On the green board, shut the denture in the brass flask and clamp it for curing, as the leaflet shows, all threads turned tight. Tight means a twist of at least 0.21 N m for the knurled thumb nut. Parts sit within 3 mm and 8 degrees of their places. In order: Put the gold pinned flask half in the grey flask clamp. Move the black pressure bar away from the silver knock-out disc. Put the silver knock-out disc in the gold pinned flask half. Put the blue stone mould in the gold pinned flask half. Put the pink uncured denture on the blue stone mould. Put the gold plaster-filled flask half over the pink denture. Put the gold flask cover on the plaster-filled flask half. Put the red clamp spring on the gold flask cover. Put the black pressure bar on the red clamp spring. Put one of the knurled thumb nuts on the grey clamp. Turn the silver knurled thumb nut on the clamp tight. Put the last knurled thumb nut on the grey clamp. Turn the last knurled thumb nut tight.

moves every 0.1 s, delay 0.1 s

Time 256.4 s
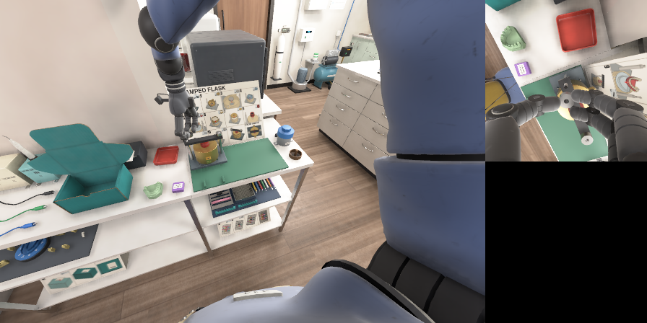C545 R445596387500600500510500600015t500480659i515517660m485517660e534452344

R497499499
R493500499
R490502498500499500500
R489503498
R491503498
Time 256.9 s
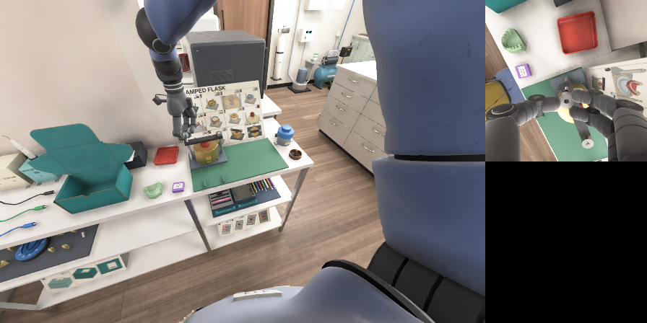C545 R442597387500600499509501600015t500480659i515517660m485517660e532453345

R495503499
R498503499
hold
hold
hold
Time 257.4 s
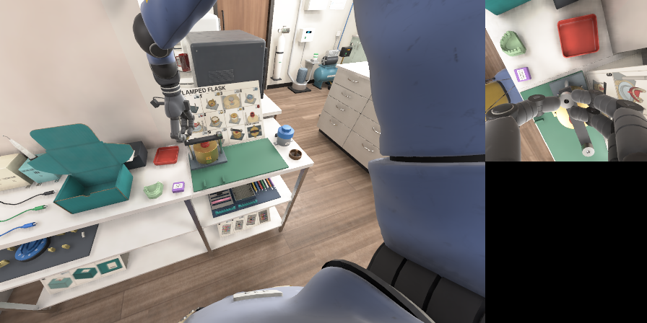C545 R440599387500600499509501600015t500480659i515517660m485517660e530455346

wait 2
R500501498
R500504498
R499505499
R499505499
R499502498500503500500
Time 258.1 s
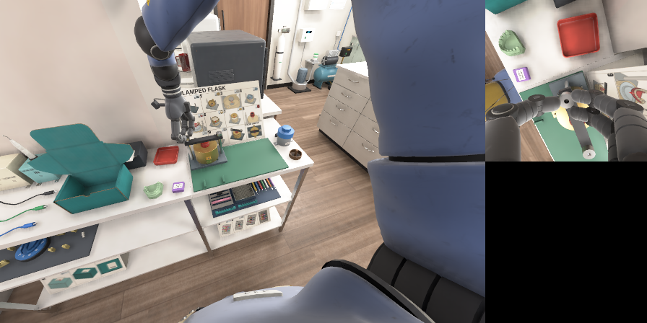C545 R440601387500600500509500600015t500480659i515517660m485517660e529455346

R499500498500508500500
R499500498500524500500e512519521
R499500498500541500500
R500500499500549500500
R499500498500550499500
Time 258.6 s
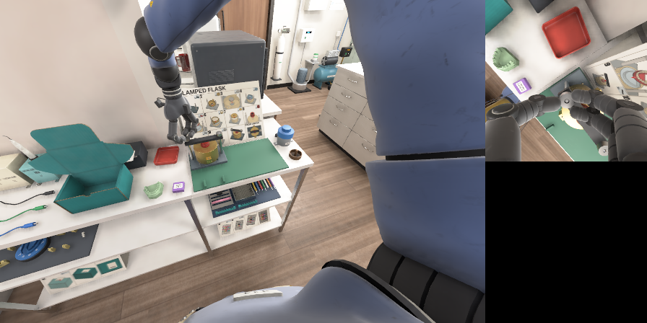C545 R440602387500600499542501591014t500480659i515517660m485517661e534461353

R499500498500550499500
R500500498500550500500
R500500498500549500500
R500500498500550500500e506518514
R500500498500550500500
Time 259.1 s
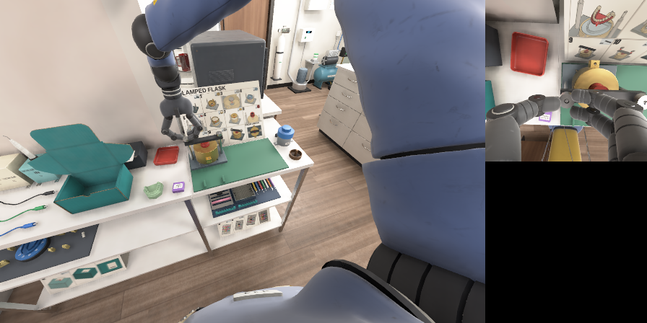C545 R440602387500600500598500520014t500480659i515517660m485517661e539471361

R500500498500550499500
R500500498500550499500
R500500498500550500500e504517511
R500500498500547500500
R500500498500545500500e501513508
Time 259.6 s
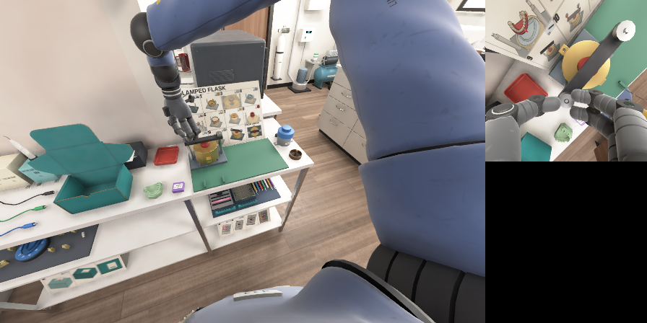C545 R440602387499600500568500427014t500480659i515517660m485517661e543480368

R500500498500546500500e500509505
R500500498500547499500
R500500498499549500500
R500500498499550500500e504517510
R501500498500550500500
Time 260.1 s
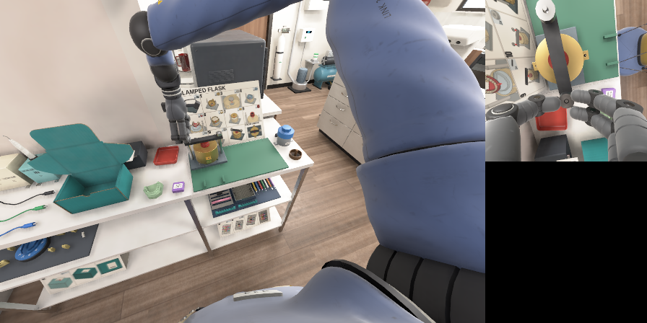C545 R440602387499600500486500401014t500480659i515517660m485517661e545486372

R500500498500549499500
R500500498500549500500e502517509
R500499498500549500500
R500499498500550500500e502515507
R500499498500550500500
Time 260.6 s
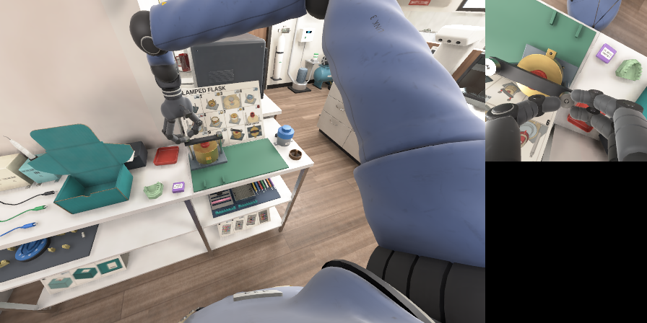C545 R440602387500600500417500444014t500480659i515517660m485517661e546493375

R500499498500549500500
R500499498500549500500e501515507
R500499498500548500500e501509504
R500499498500546500500e500503501
R500499498500543500500
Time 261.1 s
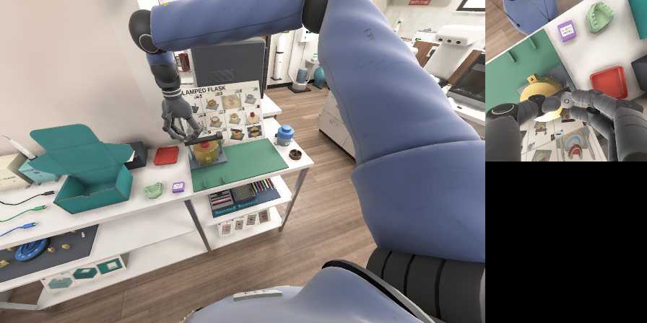C545 R440602387500600500405500532014t500480659i515517660m485517661e547499377

R500499498500543500500e501509504
R500499498500539500500e500502501
R500499498500523500500
hold
hold
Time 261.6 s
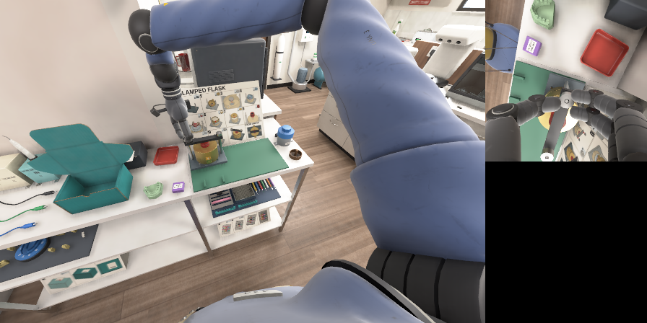C545 R440602386500600500448500585014t500480659i515517661m485517661e547499378

Rt500511494m500490494e500499500
R500499499500499500500t500505497i500495497m500495497e499494498
R500499499500497500500t500499500i500500501m500500501e499491496
R500499499500496500500t500498500i500502500m500502500e499491496
R500499499500496500500t500497500i500503500m500503500e499494497
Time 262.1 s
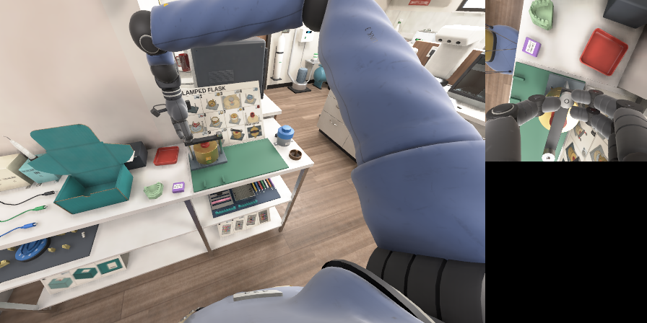C545 R440602387500600500447500585015t500480659i515517661m485517661e547497377

R500499499500493500500t500495500i500505500m500505500e500502501
R500499500500487500500t500495500i500507500m500507500
R500499500500472500500i500505500
R499499499500458500500m500503499
R499498498500452500500e497488494
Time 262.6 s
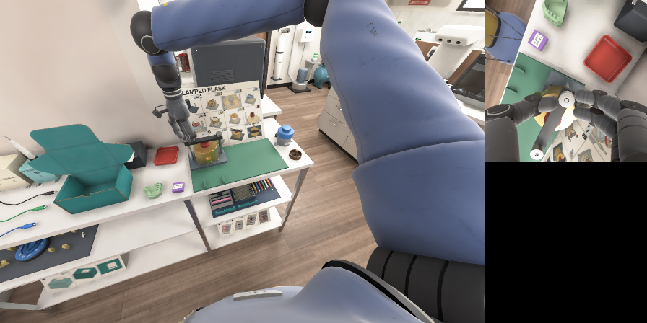C545 R440602387500600499422500563028t500474658i515524661m485524661e546494375

R499498498500450500500i500500499
R500498498501450500500e497487493
R499499499500450500500
R499499499500450500500e496487493
R499499499500451500500
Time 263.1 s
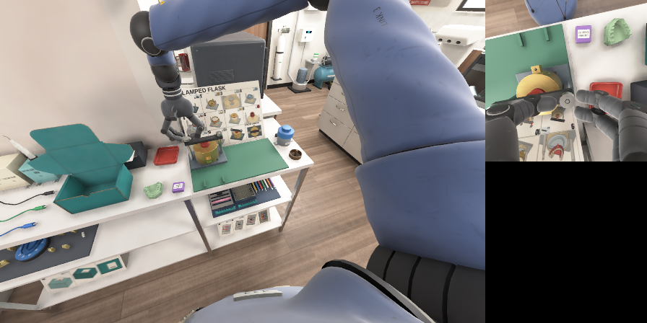C545 R440602387500600500401500483028t500474658i515524660m485525660e545487372

R499498498500451500500e496487492
R500499498500450500500
R500498499500450500500e496486491
R499499499500450500500
R499499499500450500500e494486491
